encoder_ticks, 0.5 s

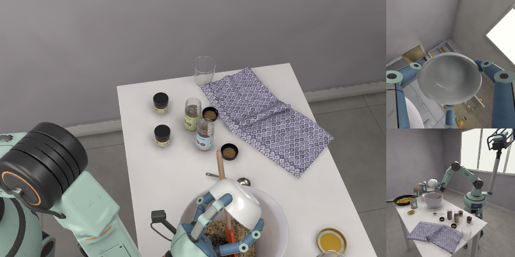R joints 84 47 108 128 114 -93, 225 -541 1181, 82 -26 51, -50 -74 44, 98, tips 0 -59 146, 48 27 147, -49 27 146. Torso joints 284. Camera -127 -660 1924, 49 30 -81, 55 -83 2
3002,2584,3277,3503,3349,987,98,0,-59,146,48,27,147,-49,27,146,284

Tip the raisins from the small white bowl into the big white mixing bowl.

2999,2520,3301,3398,3269,935,83,0,-46,146,28,15,144,-28,16,144,284
